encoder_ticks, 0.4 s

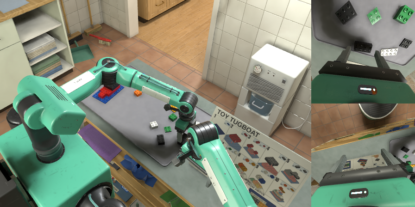R joints 100 65 -77 131 -72 103 -111, 405 -278 255, 0 0 -100, 0 100 0, 110. L joints 89 9 -98 77 91 -81 -9, 626 -44 60, 0 0 -100, 98 22 0, 76. Torso joints 598. Base. Camera -74 -566 1158, 49 50 -72, 72 -69 1
3186,2786,1167,3541,1225,3222,784,110,3057,2146,929,2922,3080,1126,1945,76,598,0,0,2048

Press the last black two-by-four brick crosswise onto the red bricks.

3186,2786,1167,3541,1225,3222,784,110,3041,2145,923,2917,3067,1138,1944,76,598,0,0,2048
